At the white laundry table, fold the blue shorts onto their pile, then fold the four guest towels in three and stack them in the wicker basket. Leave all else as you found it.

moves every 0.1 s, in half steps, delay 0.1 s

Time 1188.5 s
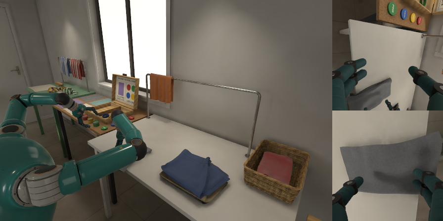C521 R440656488514598517437522426090t500447647i512554647m488554648e469611414 L376624524542577549550436558079t500549646i512452647m488452646e279588508

R468492459521500482500t500504499i500494499m500494499
R466496461521500482500t500498500i500499500m500499500
R466498461521500482500t500507500i500493500m500493500e503492495
R466504461520500483500t500498500i500503500m500502500e498492501
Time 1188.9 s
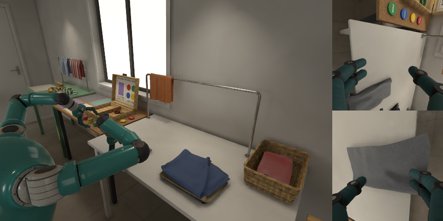C521 R433654480528590533442543431079t500451646i512547647m488548647e472610411 L376624524542577549550436558079t500549646i512452647m488452646e279588508

R467510462520500483500t500499499i500501499m500501499e492488509
R466518463518500484500t500503499i500497499m500498499e490484516
R467520465518500484500t500502499i500498499e481480524
R474526470517500486500t500507500i500495500m500495500e478486527
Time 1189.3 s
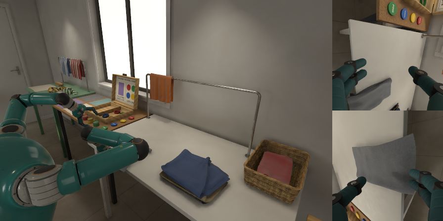C521 R426656471539580546449561439080t500451646i512548646m488548647e471607412 L376624524542577549550436558079t500549646i512452647m488452646e279588508

R480528477517500486500t500514499i500490500m500490500e475488529
R487530485514500488500t500501500i500497500m500497500e477490528
R491528492511500491500t500506500i500494500m500494500e475488527
R493532495508500493500t500494500i500504500m500503500e474494525
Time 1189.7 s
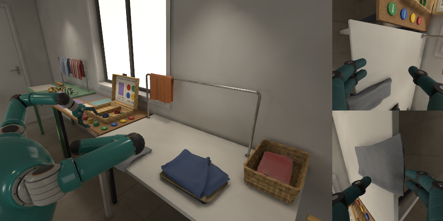C521 R422662466547568556456573448062t500461645i512540646m488541646e466605418 L376624524542577549550436558079t500549646i512452647m488452646e279588508

R496534495506500495500t500497500i500503500m500502500e477492522
R497534497505500496500e474492522
R499530498505500496500e476492521
R500516500503500497500e486496512
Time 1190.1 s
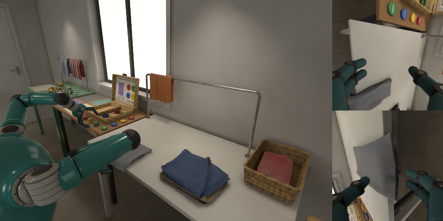C521 R421669465550563559459578452068t500457645i512542646m488542646e460603424 L376624524542577549550436558079t500549646i512452647m488452646e279588508

R500504500
hold
hold
R505510506503500497500
R512520514506500495500
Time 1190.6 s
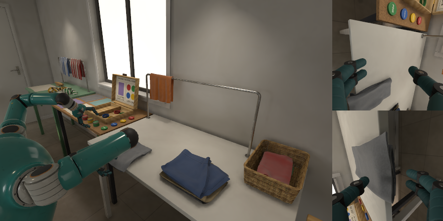C521 R421671465551561560460579453069t500456645i512543646m488542646e458602425 L376624524542577549550436558079t500549646i512452647m488452646e279588508

R517522520505500493500
R521516524505500493500
R522508526508500493500
R522498526509500495500
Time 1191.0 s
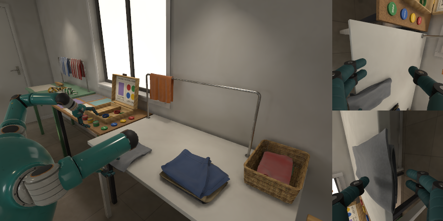C521 R424675469554557563464582456069t500456645i512543646m488542646e458605426 L376624524542577549550436558079t500549646i512452647m488452646e279588508

R516486518506500495500
R509474511506500495500
R503468503
R500468500502500499500
